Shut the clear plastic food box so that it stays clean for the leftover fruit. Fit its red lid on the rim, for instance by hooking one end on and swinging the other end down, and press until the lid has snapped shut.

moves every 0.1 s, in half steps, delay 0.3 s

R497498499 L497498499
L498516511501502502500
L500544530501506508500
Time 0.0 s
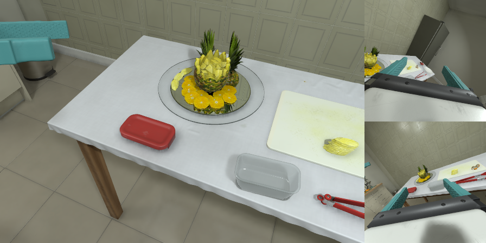C546 R541590258503514599598521494110e497503195 L459538331598507520521471407110e352476263

L503568548500510513500
L502582557501514515500
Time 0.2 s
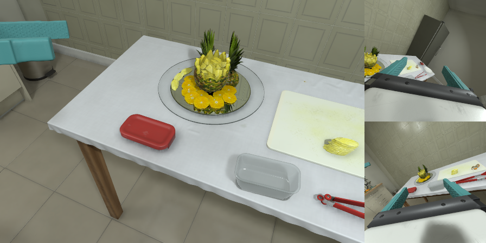C546 R541590258503514599597521494110e497503195 L460539332598508519521472406110e353476265

L502588559499514515500
L503588561499512515500
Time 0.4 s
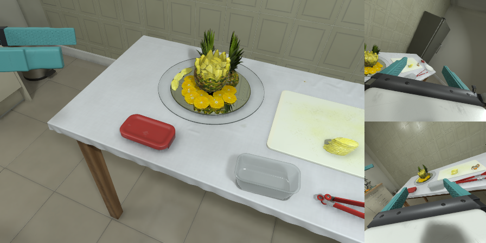C546 R541590258503514599597521494110e497503195 L460547337598513516519473406110e358478273

L503588561501512515500
L501588561502512516500
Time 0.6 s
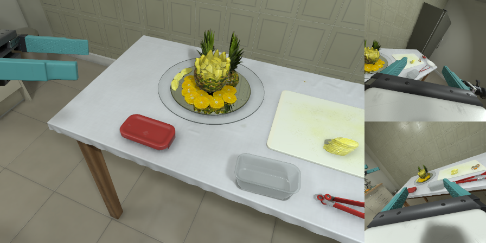C546 R541590258503514599597521494110e497503195 L461557344598518510515473405110e363481283

L501588561500512517500
L501588561499512515500
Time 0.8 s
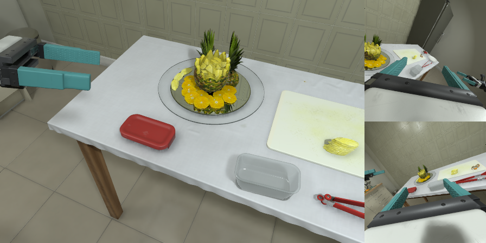C546 R541590258503514599597521494110e497503195 L462567351597524505512475404110e368486293

L501588561501512515500
L503586561502514516500
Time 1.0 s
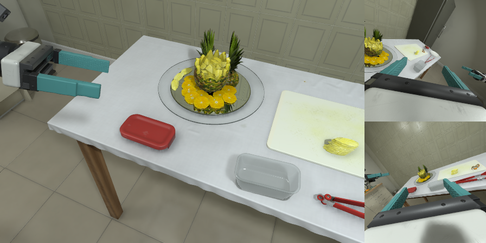C546 R541590258503514599597521494110e497503195 L462577358595530500508475403110e372492302

L503586561502512516500
L501588561502512516500e545580558
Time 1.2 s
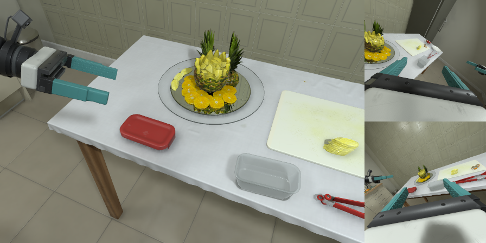C546 R541590258503514599597521494110e497503195 L463587365593535495505476403110e376500310

L501588561500512517500
L503586561499512515500
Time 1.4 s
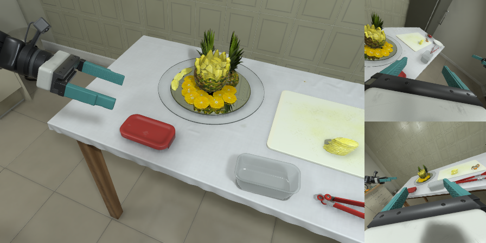C546 R541590258503514599597521494110e497503195 L464596371591541491501476403110e380508317

L500584559501510515500
L499578556503510514500
